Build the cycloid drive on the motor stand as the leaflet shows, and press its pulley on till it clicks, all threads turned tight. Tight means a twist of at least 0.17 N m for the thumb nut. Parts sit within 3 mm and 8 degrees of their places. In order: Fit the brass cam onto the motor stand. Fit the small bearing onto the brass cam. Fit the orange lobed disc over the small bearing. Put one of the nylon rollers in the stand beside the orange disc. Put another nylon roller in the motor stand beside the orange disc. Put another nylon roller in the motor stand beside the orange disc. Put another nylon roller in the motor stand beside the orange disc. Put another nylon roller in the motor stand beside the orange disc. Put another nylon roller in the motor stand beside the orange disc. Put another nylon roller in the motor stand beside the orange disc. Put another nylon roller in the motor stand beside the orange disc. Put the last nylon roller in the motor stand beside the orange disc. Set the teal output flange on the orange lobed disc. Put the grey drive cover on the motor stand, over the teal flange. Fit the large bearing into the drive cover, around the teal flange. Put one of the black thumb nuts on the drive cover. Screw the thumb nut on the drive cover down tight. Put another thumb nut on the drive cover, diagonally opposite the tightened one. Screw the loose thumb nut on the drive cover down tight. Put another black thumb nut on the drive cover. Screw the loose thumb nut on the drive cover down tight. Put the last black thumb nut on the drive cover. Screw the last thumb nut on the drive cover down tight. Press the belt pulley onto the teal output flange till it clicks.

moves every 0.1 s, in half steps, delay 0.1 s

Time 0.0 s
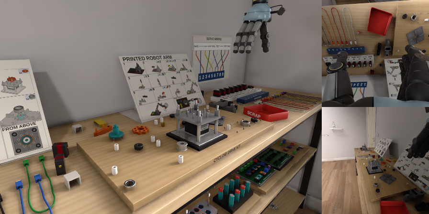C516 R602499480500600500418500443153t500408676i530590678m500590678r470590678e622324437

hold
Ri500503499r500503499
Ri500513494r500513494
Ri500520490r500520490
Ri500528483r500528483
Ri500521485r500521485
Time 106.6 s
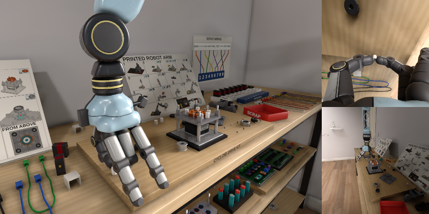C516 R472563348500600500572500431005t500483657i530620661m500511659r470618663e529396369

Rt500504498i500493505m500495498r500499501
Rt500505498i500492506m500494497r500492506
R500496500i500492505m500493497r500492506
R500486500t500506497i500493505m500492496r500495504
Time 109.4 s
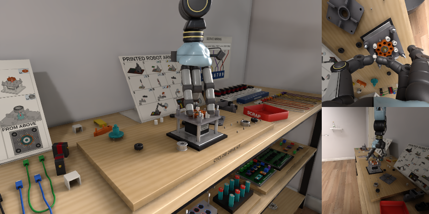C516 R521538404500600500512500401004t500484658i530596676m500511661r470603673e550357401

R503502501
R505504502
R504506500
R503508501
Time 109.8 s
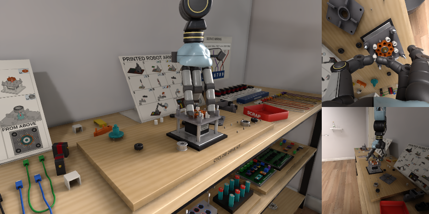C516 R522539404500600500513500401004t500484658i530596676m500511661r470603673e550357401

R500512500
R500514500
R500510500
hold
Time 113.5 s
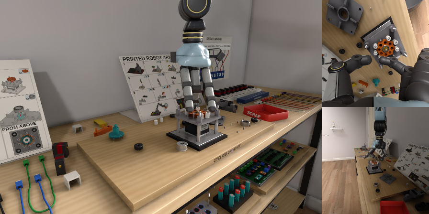C516 R521538404500600500506500400018t500479658i530623659m500519660r470624657e550357401

R458504528499570498500
R455508530500578500500
R451512532500582500500
R449516531502584499500
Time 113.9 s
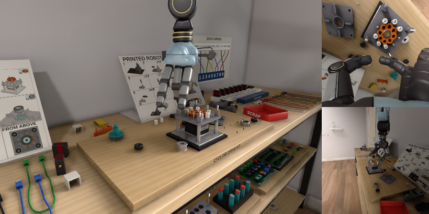C516 R513538410500600500461500408018t500479658i530622659m500519660r470624657e549360401

R450520533502586499500
R449524531500584500500e470542473
R450526533501584502500e471544475
R453528531501580502500
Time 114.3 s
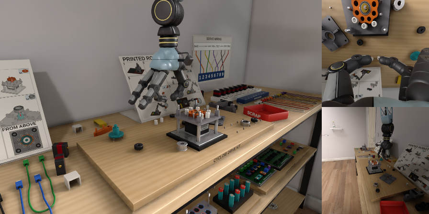C516 R503542416501600500415500447018t500479658i530622659m500519660r470624657e544367397

R457526529503574501500
R465528523502560499500
R474534516500542500500
R485538510501524502500
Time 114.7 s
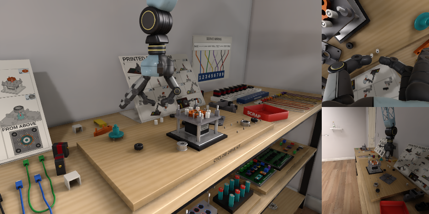C516 R493547422501600500400501497018t500479658i530622659m500519660r470624657e539376392

R494532505501512502500
R501522502
hold
hold
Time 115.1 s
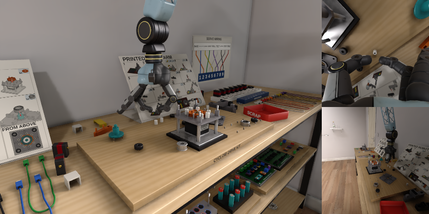C516 R491554423501600500400501509018t500479658i530622659m500519660r470624657e537383392

hold
hold
hold
R500508500
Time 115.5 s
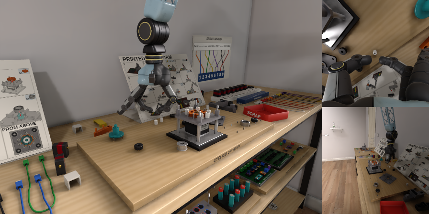C516 R491554423500600500400500508018t500479658i530622659m500519660r470624657e537383392

R501518502
R501532502
R499540503
R500536500
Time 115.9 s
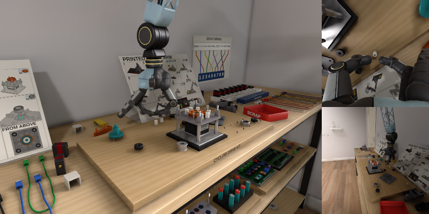C516 R491559423500600500400500508018t500479658i530622659m500519660r470624657e536387393

R500524500
R500510500
hold
hold
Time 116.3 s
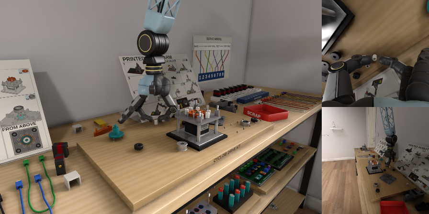C516 R491563423500600500400500508018t500479658i530622659m500519660r470624657e536392394

hold
Rt500504499i500502498m500497500
Rt500506499m500495500
Rt500505500
Rt500504500m500495500
Rt500503500m500495500
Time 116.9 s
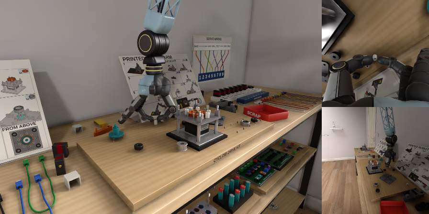C516 R491563423500600500400500508010t500483658i530622660m500516660r470624657e536392394

Rt500501500m500499500
Rt500501499i500502498m500497498r500499502
Rt500501498i500499500m500496497r500496504
Rt500503498i500499501m500494497r500494505
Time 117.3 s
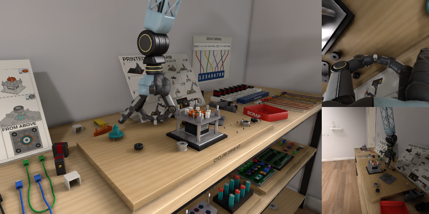C516 R491563423500600500400500508006t500484658i530621661m500513660r470624657e536392394

Ri500499501m500496499r500493506
Rr500493505
Ri500499501m500496499r500493505
Rt500504499i500498502m500495498r500494504
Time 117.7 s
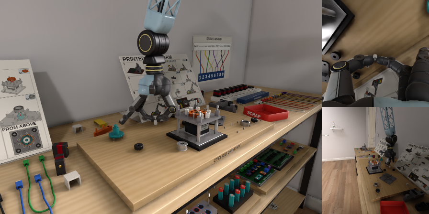C516 R491563423500600500400500508005t500484657i530619662m500512659r470616664e536391394

Rt500504498i500497503m500494497r500493505
R500492500t500505498i500497503m500493497r500493505
R502482499t500505497i500497502m500492496r500493504
R509464495500498500500t500506497i500497502m500491496r500494503
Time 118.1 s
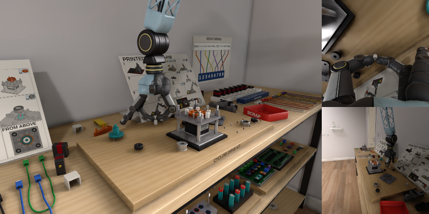C516 R491562423500600500400500508004t500485658i530615665m500512660r470608670e536391394

R520452490500494500500i500497502m500490495r500495503
R537442481500490500500t500507496i500499501m500489494r500494503
R557442470500486500500r500494503
R573438462500482500500i500500499r500494503
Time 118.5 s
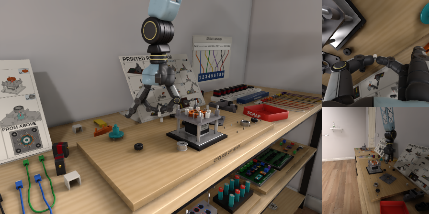C516 R497553420500600500400500503004t500485658i530609670m500512660r470600673e538381393

R582434457500478500500
R587434455499478498500i500498501r500497501
R590440455499478498500i500493504r500498501
R589458454499478498500i500492505
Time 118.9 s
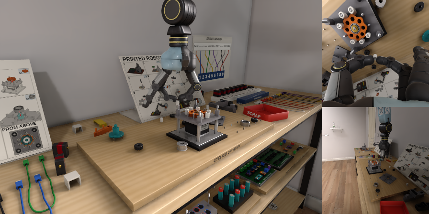C516 R513540412499600501401499488004t500485658i530607670m500512660r470595676e544363393

R583478456499478498500
R571496463499482498500
R553504472499486498500
R532512483499492498500
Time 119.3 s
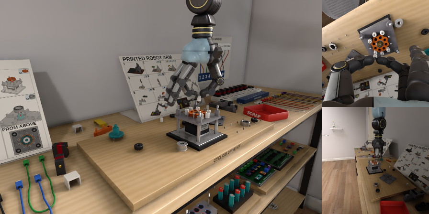C516 R529536403499600500403499474004t500485658i530600675m500512660r470595676e549353394

R514516493499496498500
R504514498
hold
hold
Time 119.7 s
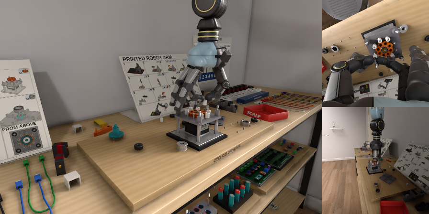C516 R532538402500600500404500472004t500485658i530600675m500512660r470595676e548355394

hold
hold
R501502502
R503504501
R502508499
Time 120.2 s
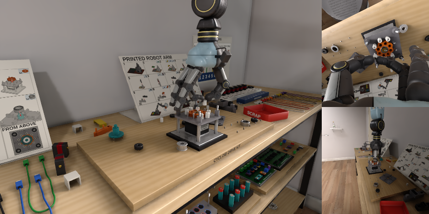C516 R532538402500600500404500472004t500485658i530600675m500512660r470595676e548355395

R502510499
R500512500
R500512500
R500508500
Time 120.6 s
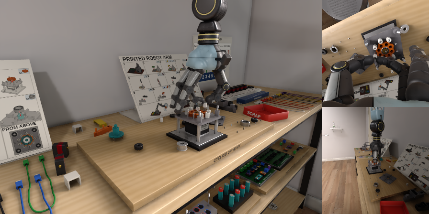C516 R532540402500600500404500472004t500485658i530600675m500512660r470595676e548357395

hold
hold
R503506501
R500512500
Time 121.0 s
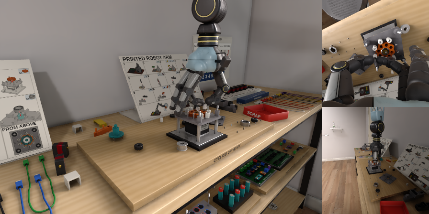C516 R532541402500600500404500472004t500485658i530600675m500512660r470595676e547358395

R500516500
R500516500
hold
hold
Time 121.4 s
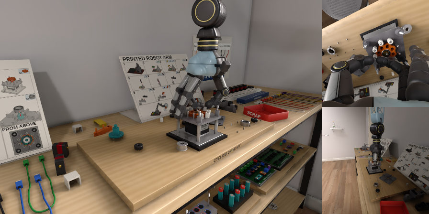C516 R532545402500600500404500472004t500485658i530600675m500512660r470595676e546361396

hold
Rt500506497m500491496
Rt500502499m500497499
Rt500499500m500501500
hold
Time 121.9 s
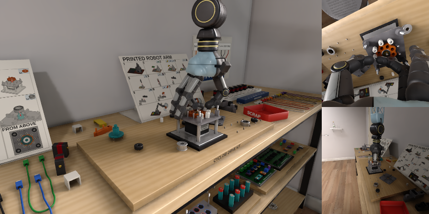C516 R532545402500600500404500472004t500485658i530600675m500512660r470595676e546361396

Rt500498500
Rt500497500i500508495m500504500r500510495
Rt500495500i500514491m500506500r500519490
Ri500515490r500519489
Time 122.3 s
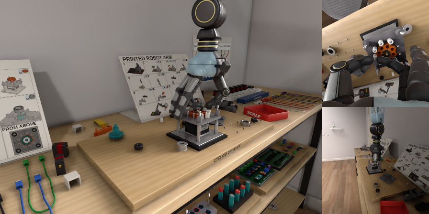C516 R532545402500600500404500472009t500483658i530604672m500514660r470600674e546361396

Ri500515489r500515490
Ri500512491
Ri500509493r500506495
Rr500505496
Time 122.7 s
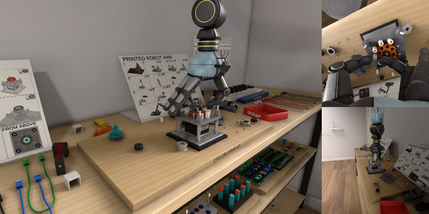C516 R532545402500600500404500472016t500479658i530622660m500519660r470618663e546361396

Rr500505496
hold
Rr500504496
Rr500503497
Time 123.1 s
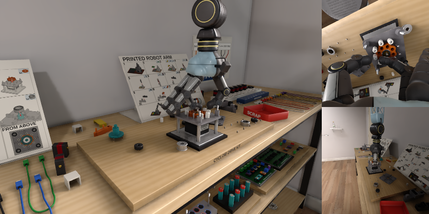C516 R532545402500600500404500472017t500479658i530624657m500519660r470622659e546361396

R500494500t500499500m500501500
R500484500
R497472504
R489462510500496500500
